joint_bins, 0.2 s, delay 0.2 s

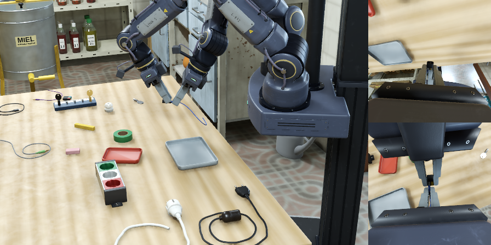R joints -45 58 16 100 -79 48 109, 401 169 105, 52 7 -85, 11 -99 -2, 4. L joints -10 46 -8 86 -8 79 18, 431 168 114, -47 -4 -88, 11 -99 -1, 16. Torso joints 539. Base. Camera 131 1807 787, 14 -90 -42, -99 -14 -2

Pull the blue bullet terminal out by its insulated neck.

126 127 128 131 128 128 132 0 128 128 128 128 128 128 128 0 128 128 128 128
